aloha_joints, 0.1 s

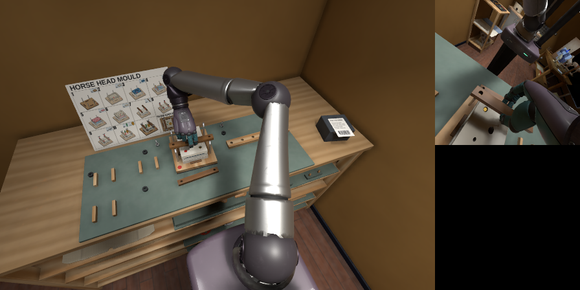R joints 25 68 69 68 -38 109 -139, 519 62 150, 0 0 -100, -100 3 0, 17, tips 14 30 124, 23 62 125, 6 62 125, -10 43 56, -22 42 51. Torso joints 713. Base. Camera 15 129 752, 59 -20 -78, -32 -95 0
[0.428, 1.191, 1.207, 1.192, -0.668, 1.901, -2.432, 0.18, 0.014, 0.030, 0.124, 0.023, 0.062, 0.125, 0.006, 0.062, 0.125, -0.010, 0.043, 0.056, -0.022, 0.042, 0.051, 0.713, 0.000, 0.000, 0.000]

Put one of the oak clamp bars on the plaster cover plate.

[0.421, 1.207, 1.196, 1.186, -0.672, 1.909, -2.441, 0.02, 0.015, 0.048, 0.119, 0.022, 0.053, 0.122, 0.005, 0.053, 0.122, -0.011, 0.042, 0.056, -0.021, 0.042, 0.051, 0.713, 0.000, 0.000, 0.000]
